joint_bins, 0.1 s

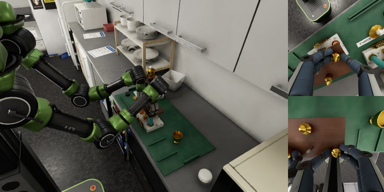R joints -10 30 86 41 -106 112, 617 -61 1158, 0 -1 -100, 6 -100 1, 19, tips 0 -20 145, 12 17 146, -12 15 147. L joints -23 29 89 -39 -102 -118, 618 64 1157, 0 -1 -100, 61 79 -1, 19, tips 0 19 145, 12 -17 146, -12 -18 146. Torso joints 827. Base. Camera 240 -701 1856, 36 70 -62, 89 -46 -1

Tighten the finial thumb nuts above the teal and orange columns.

128 128 128 128 128 128 38 128 128 128 128 128 128 128 128 128 128 128 128 128 128 128 38 128 128 128 128 128 128 128 128 128 128 128 128 128
